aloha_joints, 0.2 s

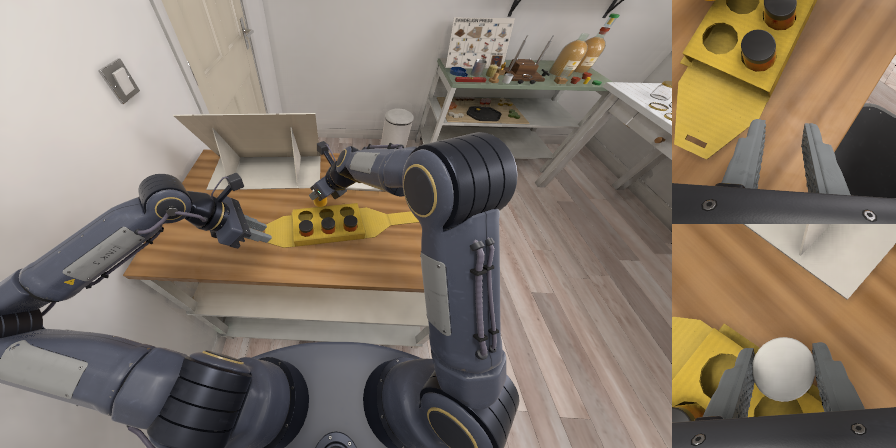R joints -39 47 -26 86 36 27 125, 592 55 94, 42 44 -80, 73 -69 0, 42. L joints 75 57 110 119 123 -70 -14, 397 182 145, 27 -51 -82, -88 -47 0, 28. Torso joints 442. Base. Head 0 52. Camera 48 2 629, 61 0 -79, 0 -100 0
[1.301, 0.995, 1.914, 2.080, 2.144, -1.223, -0.241, 0.25, -0.688, 0.821, -0.455, 1.505, 0.630, 0.477, 2.182, 0.38, 0.442, 0.000, 0.000, 0.000, 0.001, 0.908]

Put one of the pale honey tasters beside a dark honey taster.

[1.301, 0.994, 1.914, 2.081, 2.144, -1.222, -0.241, 0.25, -0.749, 0.813, -0.415, 1.562, 0.629, 0.447, 2.166, 0.29, 0.442, 0.000, 0.000, 0.000, 0.001, 0.908]
